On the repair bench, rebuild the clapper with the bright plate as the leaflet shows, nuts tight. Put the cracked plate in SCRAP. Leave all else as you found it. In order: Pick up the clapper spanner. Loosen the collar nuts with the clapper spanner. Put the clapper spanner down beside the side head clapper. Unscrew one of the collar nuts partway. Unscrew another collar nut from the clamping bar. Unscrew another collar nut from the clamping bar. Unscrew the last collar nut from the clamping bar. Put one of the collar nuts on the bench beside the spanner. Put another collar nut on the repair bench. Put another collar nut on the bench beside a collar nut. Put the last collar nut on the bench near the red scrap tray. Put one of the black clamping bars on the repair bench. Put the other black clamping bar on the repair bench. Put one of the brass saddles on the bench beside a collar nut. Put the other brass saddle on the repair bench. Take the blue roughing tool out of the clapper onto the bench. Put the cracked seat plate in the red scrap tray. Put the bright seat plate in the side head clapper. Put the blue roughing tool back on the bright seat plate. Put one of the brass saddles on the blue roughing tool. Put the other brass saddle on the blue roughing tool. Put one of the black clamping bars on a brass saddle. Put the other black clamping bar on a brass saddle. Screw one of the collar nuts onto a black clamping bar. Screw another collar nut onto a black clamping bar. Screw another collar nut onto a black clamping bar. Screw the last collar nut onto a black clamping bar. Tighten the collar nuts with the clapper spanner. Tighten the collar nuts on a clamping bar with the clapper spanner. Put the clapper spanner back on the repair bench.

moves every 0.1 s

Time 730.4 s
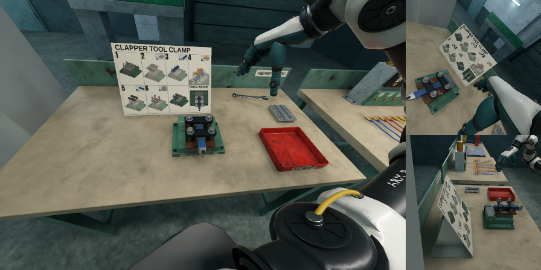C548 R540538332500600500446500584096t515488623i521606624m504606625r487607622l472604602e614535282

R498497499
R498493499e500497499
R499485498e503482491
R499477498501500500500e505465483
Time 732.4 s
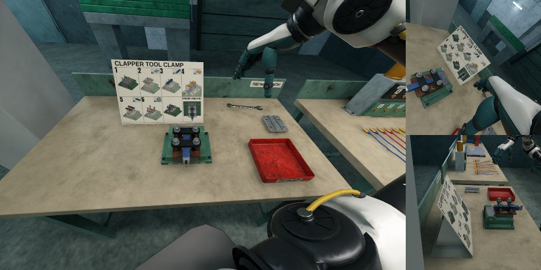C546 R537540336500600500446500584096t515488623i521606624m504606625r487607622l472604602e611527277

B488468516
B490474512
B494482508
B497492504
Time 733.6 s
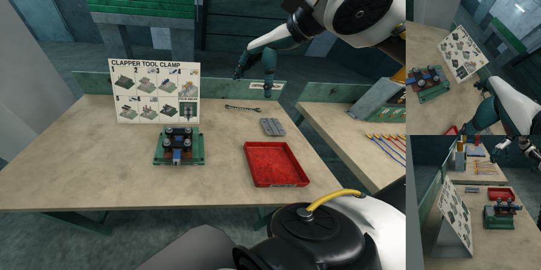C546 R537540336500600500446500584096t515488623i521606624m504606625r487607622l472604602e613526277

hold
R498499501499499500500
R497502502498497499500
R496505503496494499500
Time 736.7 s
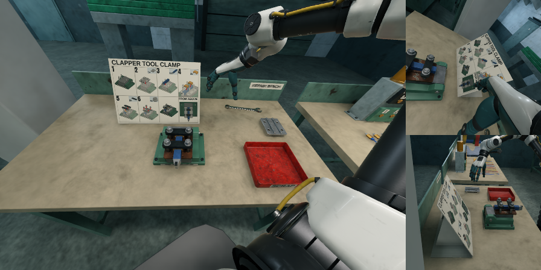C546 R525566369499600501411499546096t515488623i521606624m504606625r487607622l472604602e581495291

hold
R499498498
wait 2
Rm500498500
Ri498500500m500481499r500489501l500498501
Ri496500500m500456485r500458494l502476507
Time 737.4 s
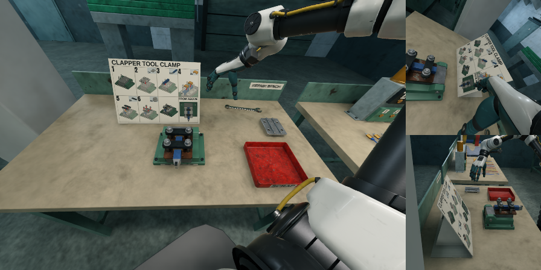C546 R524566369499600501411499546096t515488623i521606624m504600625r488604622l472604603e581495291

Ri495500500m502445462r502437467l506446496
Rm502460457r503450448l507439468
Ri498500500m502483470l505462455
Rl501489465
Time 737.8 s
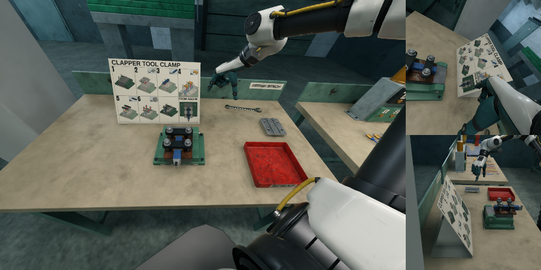C546 R524566369499600501411499546071t515488623i516604624m506544582r490540575l479537576e581495291

Rm500499494l500500486
Rm500500495r500501495l501500495
R500498499l501501497
R502497500r500500498l501501499
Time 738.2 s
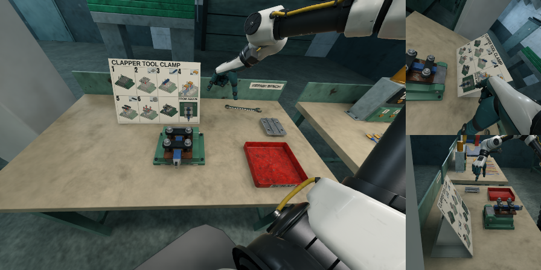C546 R524566369499600501411499546072t515488623i515606624m506544575r490540567l479538561e581495291

R506495502501501500500r500500499l500501499
R510492505502501500500
R514489507503502500500
R519487510504502500500
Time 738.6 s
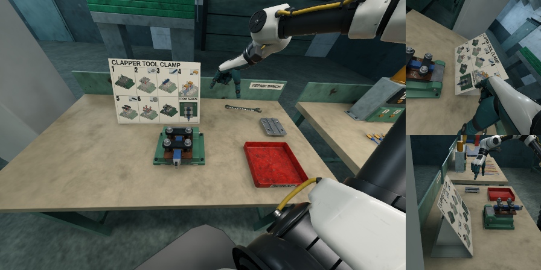C546 R528564371499600503412498547072t515488623i515606624m506544574r490540566l479539560e584497291

R523487512505503501500
R528486515505504501500
R532486516506505500500
R537486518506507500500
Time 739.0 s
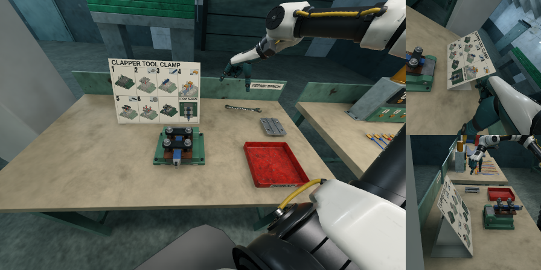C546 R539559378498600509415493552072t515488623i515606624m506544574r490540566l479539560e593504290

R540488519506508500500
R543490520506509500500
R545493520506510500500
R547496520506512501500
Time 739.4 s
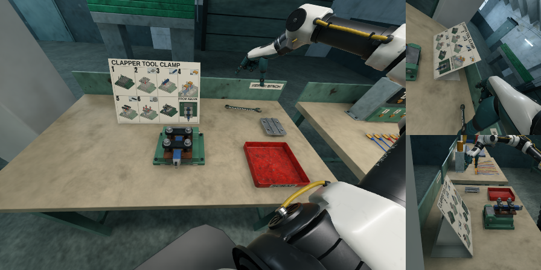C546 R555556387499598518421488560072t515488623i515606624m506544574r490540566l479539560e602518290

R548500520505514501500
R547505520504515501500
R544509519502516501500
R541514519501517502500
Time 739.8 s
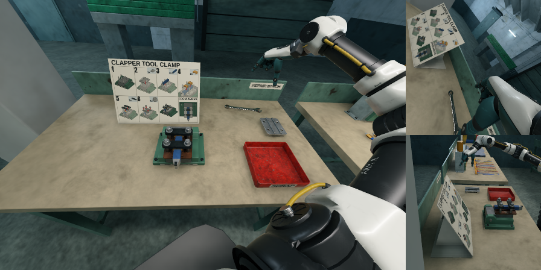C546 R574558396500597523435483574072t515488623i515606624m506544574r490540566l479539560e607536292

R536518518500518502500e497550514
R531522517499518503500e492556519
R524525516498519503500e485552521
R517527515497518502500
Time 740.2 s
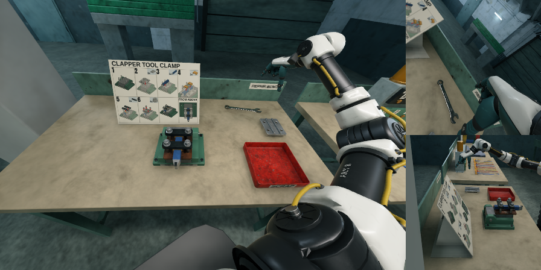C546 R586567403501598521456481588072t515488623i515606624m506544574r490540566l479539560e604555299

R510527514496518502500
R503525513496517503500
R497525511495516503500
R492522510495515502500
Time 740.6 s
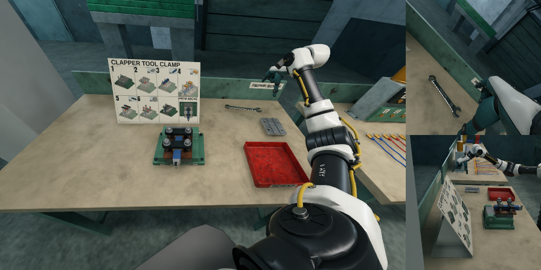C546 R589577409501599515478485596072t515488623i515606624m506544574r490540566l479539560e594569307

R487519509495514502500
R482516508495513501500
R480513506495512501500
R478509505495510501500
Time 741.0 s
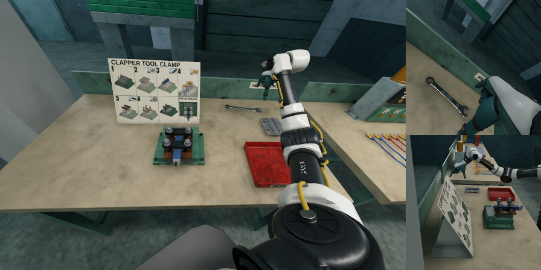C546 R583584412500600508496492600072t515488623i515606624m506544574r490540566l479539560e581576314

R479506503496509501500
R479504502496507500500
R481502501497507500500
R484500501497505500500
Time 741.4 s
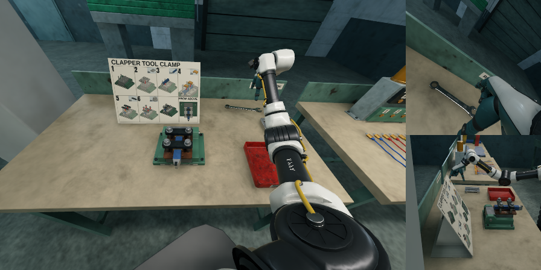C546 R575587414500600502507498600072t515488623i515606624m506544574r490540566l479539560e570578319

R487499499498504500500
R490498499499503500500
R494498498
hold
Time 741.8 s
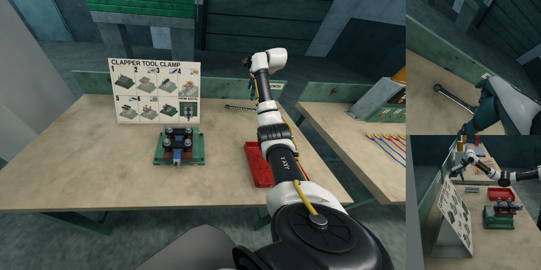C546 R571587414500600500512500599072t515488623i515606624m506544574r490540566l479539560e565579320

R499498498
hold
hold
R502507503t500510502i500490502
R504517510t500512501i500489501
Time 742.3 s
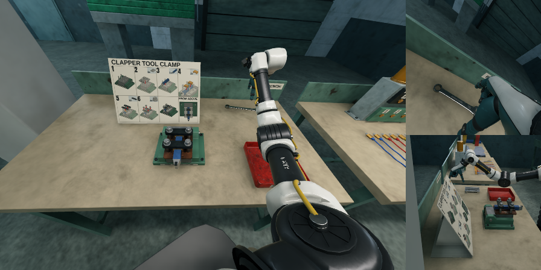C546 R571588415500600500511500599068t515490624i515603625m506544574r490540566l479539560e565579321

R508531518t500513501i500487500
R509537523500500499500t500509497i500488492
R509534521t500510492i500487485
R505524514t501513483i501489484
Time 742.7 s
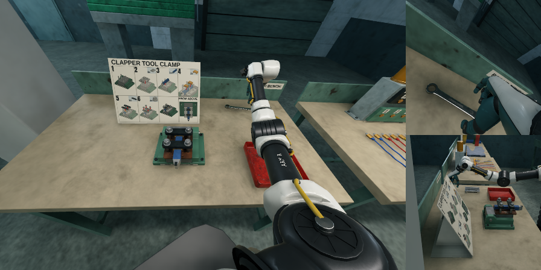C546 R574602423500600499511501599042t515506622i515583617m506544574r490540566l479539560e559575323

R503511506i501490490
R501503501t500510490i501490497
Rt499504498i500498499
Rt500511497i501490497m500500498r500500498l500500498
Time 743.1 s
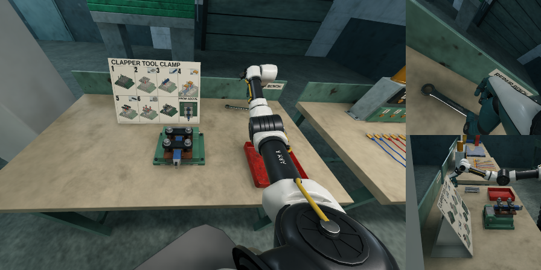C546 R576605426500600500511500599023t516519607i517571608m506544574r490540566l479539560e557573324

Rt500504499i500498500m501500500r499500500l500500499
Rm500500501r500500501
Rt501499500m500500501r500500501l500500501
Rt501503499i501495498m500500499r500500499l500501500
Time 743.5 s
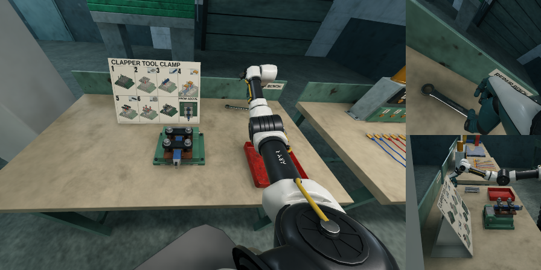C546 R576605426500600500511500599018t516524606i517569608m506544574r490540566l479539559e557573324

Rt501510497i502488495m500500497r500500497l500501498
R499497496t500500501i500501500m500500501r500501500l501500500
Ri499506502m500500501r500500501l500500501
Rt500495502m500500502
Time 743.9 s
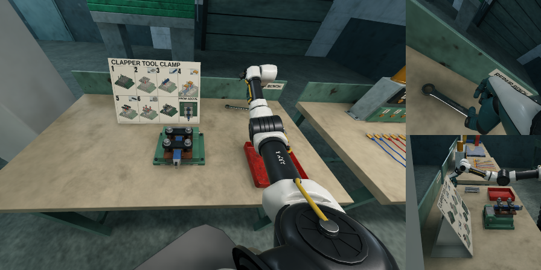C546 R575605425501600500511500599014t517527606i517567607m506543574r490540566l479539559e557573324

Rl500500501
hold
hold
R499504497
R499512496
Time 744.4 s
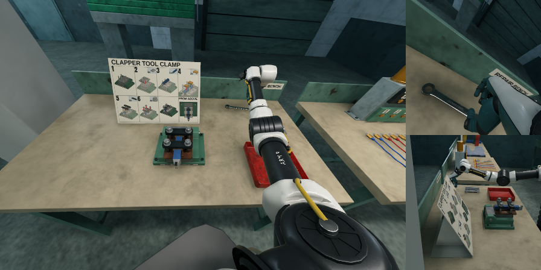C546 R575606425500600500511500599017t517525607i517569607m506543574r490540566l479539560e557574324

R498522496
R498528496
R497529496500499501500
R498526496
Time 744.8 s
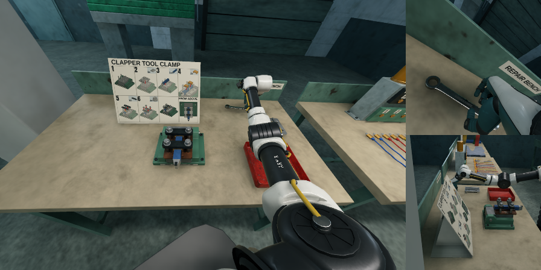C546 R575618425500600500511500599017t517525607i517569607m506543574r490540566l479539560e558579322

R499518497
R499513497
R499508498
R499507497
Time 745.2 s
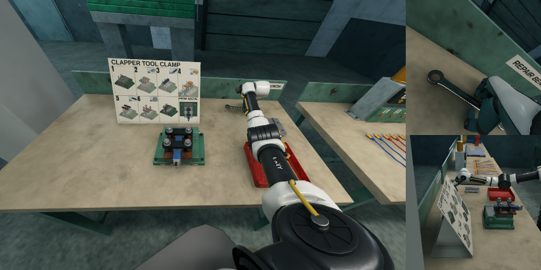C546 R575623425500600500511500599017t517525607i517569607m506543574r490540566l479539560e558581322

R499504497
R499504497
hold
Ri500500501
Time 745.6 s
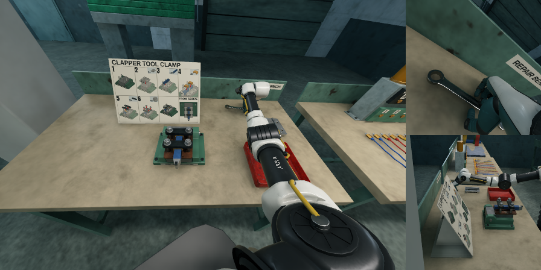C546 R575624425500600500511500599016t517525606i517569607m506543574r490540566l479539560e557581322

hold
Rt500499501i500501502
hold
R499503497
R499500496i499501502
R499499496t499499501i499502502
hold
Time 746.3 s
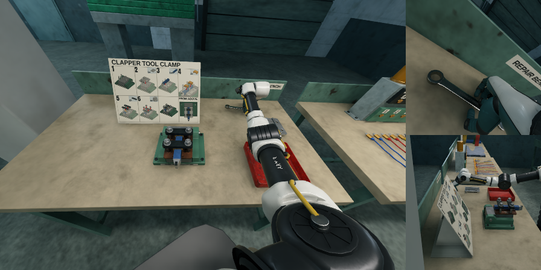C546 R575623425500600500511500599017t517524607i517569607m506543574r490540566l479539560e558581322

R499500496
hold
hold
Rt501505500i500496501
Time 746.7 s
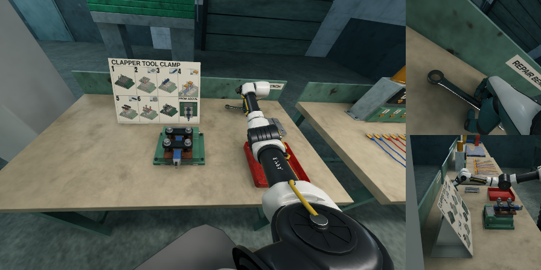C546 R575623425500600500511500599018t516524607i517570608m506543574r490540566l479539560e558582322

Ri501495500
Rt501505499i501495500
Ri501495500
Ri500495500
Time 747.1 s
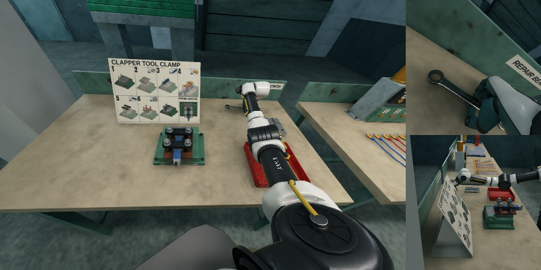C546 R575623425500600500511500599009t518530606i518563607m506543574r490540566l479539560e558582321

Rt500501500i500495500
Rt500503500i500501500
Rt500500499i500499499m500500499l500500499
Rt500502498i500497498m500500497r500500497l500500497
Rl501500497
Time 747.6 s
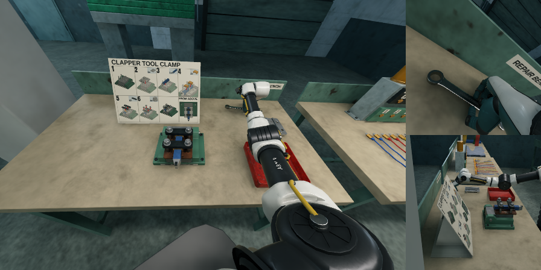C546 R575624425500600500511500599008t517530606i518562607m506543573r490540565l478539559e558582321

Rt500503499i500496499m500500497r500500497
Rm500500497r500500497l501501498
Rm500500497l500500498
Rm500500497r500500497l500500498
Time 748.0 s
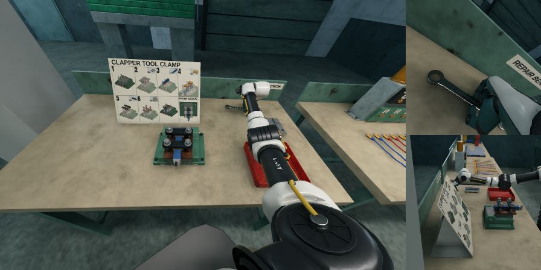C546 R574624425500600500511500599006t517531606i518562607m506544569r490540561l479540555e558582321

Rm500500497r500500497l500500498
hold
R499498497m500500497r500501498l500501498
R499497497
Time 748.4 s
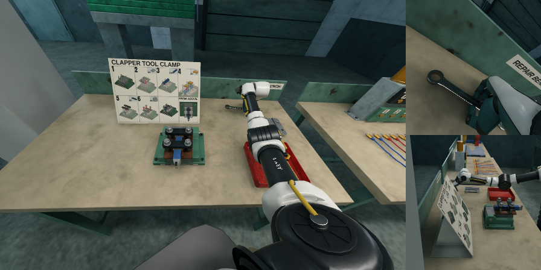C546 R574624425500600500511500599006t517532606i518562607m507544566r490540559l479540553e558582321

R500494497
R500491497i501495499m500501499r500501499l500501499
R500486497
R499482498
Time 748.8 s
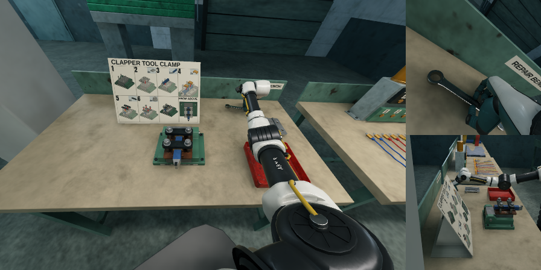C546 R574622424500600500510500599006t518532606i518562608m507544564r490541557l478541552e558581321

R500481498
R500484497t500503499i500495498r499501500
R500489497
hold
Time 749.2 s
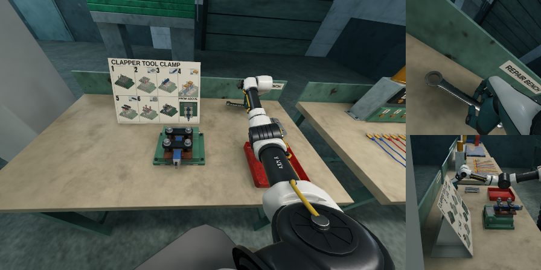C546 R575617424500600500511500599006t517531607i518560608m507544564r490542557l478542552e559580322

hold
hold
R499494497
R499487497e497485501
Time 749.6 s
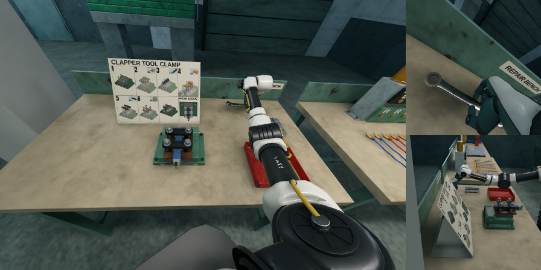C546 R574616424500600500510500599006t517531607i518560608m507544564r490542557l478542552e559580322

R500477497e496472501
R500468497e495462501
R499469496e494462501
R499474497e494464501
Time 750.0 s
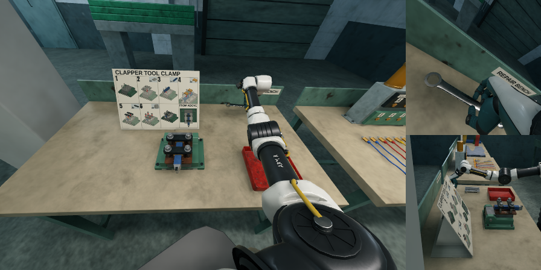C545 R572614427500600500510500599006t517531607i518560608m507544564r490542557l478542552e555577325

R499480497t501504497r500501499e494466501
R499480497e495466501
R499478497e494463501
R499480497e494460502
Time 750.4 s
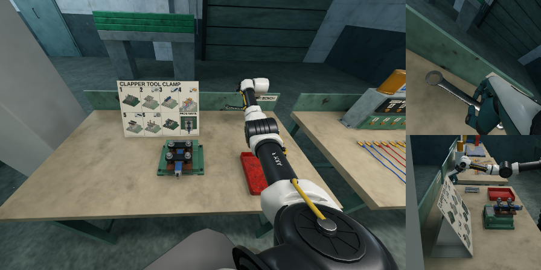C543 R570616430500600500510500599006t518531607i518560608m507544564r490543557l478542551e551573328

Re493461502
hold
hold
hold
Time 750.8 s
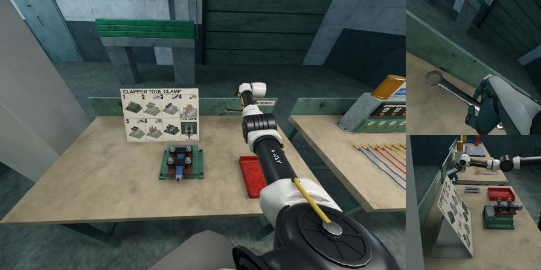C543 R569620432500600500510500599006t518531607i518560608m507544564r490543556l478542551e548570330

hold
hold
B500501500
B501509500
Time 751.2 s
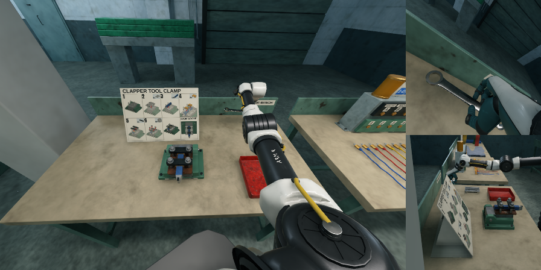C543 R569619432500600500510500599006t518531607i518560608m507544564r490543556l478542551e548570330

B504523500
B506538501
B508550501
B509557501
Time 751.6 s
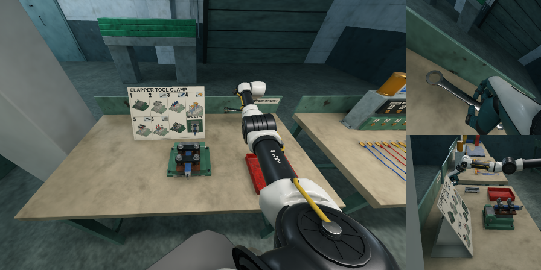C543 R567619432499600500510500599006t518531607i518560608m507544564r490543556l478542551e546570329

R499496491 B510561501
B510558501
B509551501
R504499498 B507540501
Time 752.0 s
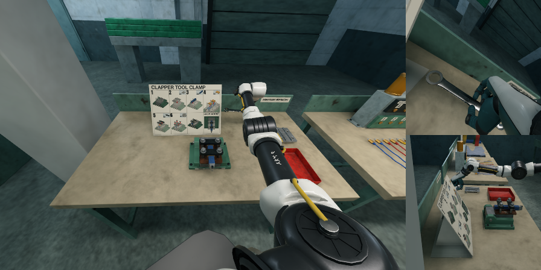C543 R570619432500600500510500599006t518531607i518560608m507544564r490543556l478542551e550572330

B504525501
B501511500
hold
B500500500
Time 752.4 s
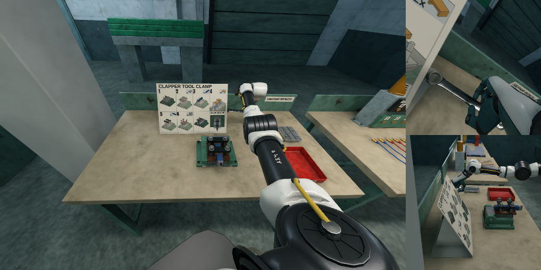C543 R570619432500600500510500599006t518531607i518560608m507544564r490543556l478542551e550570330

R499497498 B500502500
B501504500
B501505500
B501506500
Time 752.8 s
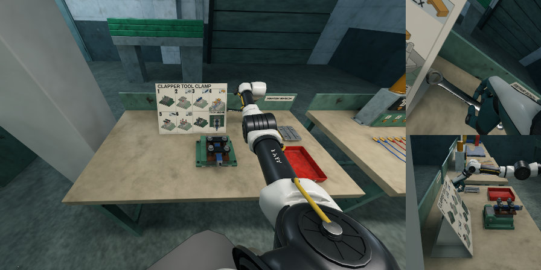C543 R569619432500600500510500599006t518531607i518560608m507544564r490543556l478542551e547569330

B501507500
B501508500
B501508500
Rt499504497i501496499 B501509500
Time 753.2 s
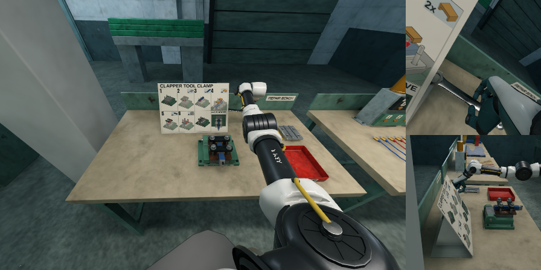C543 R569619432500600500510500599006t518531607i518560608m507544564r490543556l478542551e548569330

B502509500
B502510500
B502511501
B502511501
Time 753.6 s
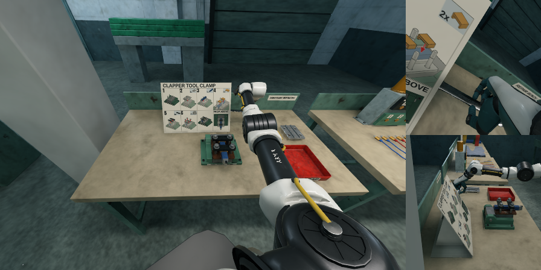C543 R569619432500600500510500599006t517532607i518561608m507544564r490543556l478542551e548569330

B502511500
B502511500
B502511500
B502511500
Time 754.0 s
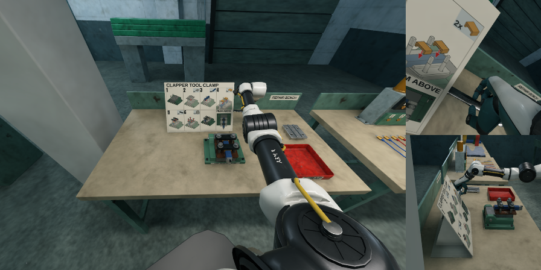C543 R569619432500600500510500599006t517532607i518561608m507544564r490543556l478542551e548569330

B501511500
B501511500
B502510500
B502510500
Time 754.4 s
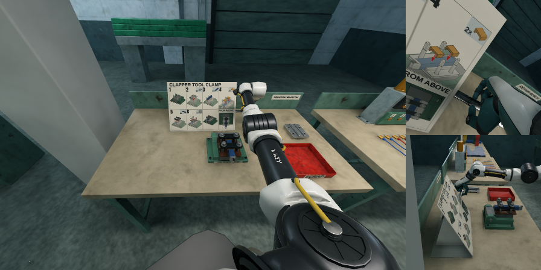C543 R569619432500600500510500599006t517532607i518561608m507544564r490543556l478542551e549569330

B501509501
B501508500
B501507500
B501507500
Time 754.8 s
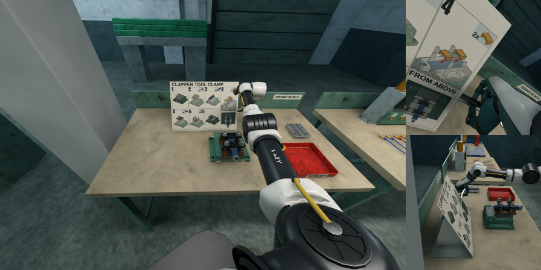C543 R569619432500600500510500599006t517532607i518561608m507544564r490543556l478542551e549569330

B501506500
B501505500
B501504500
hold
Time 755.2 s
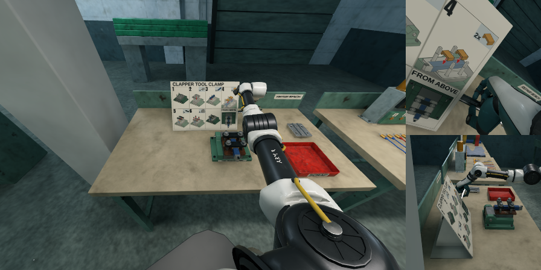C543 R569619432500600500510500599006t517532607i518561608m507544564r490543556l478542551e549569330

hold
hold
B500501500
hold
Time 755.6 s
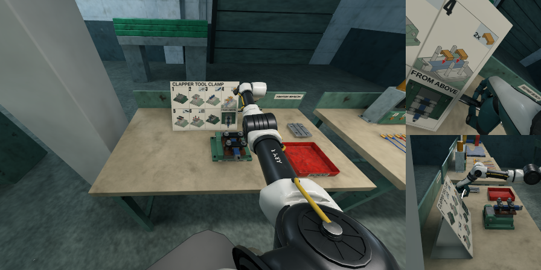C543 R569619432500600500510500599006t517532607i518561608m507544564r490543556l478542551e548569330

hold
B500501500
B500502500
B500503500
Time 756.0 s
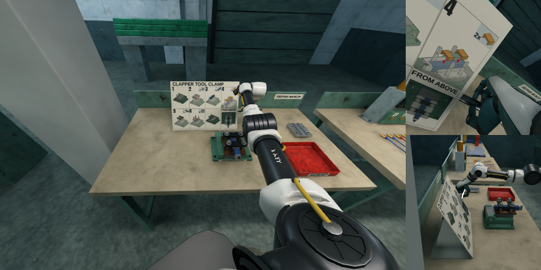C543 R569619432500600500510500599006t517532607i518561608m507544564r490543556l478542551e548569330

B501503500
Rt501504497 B501503501
B501503501
B500503500
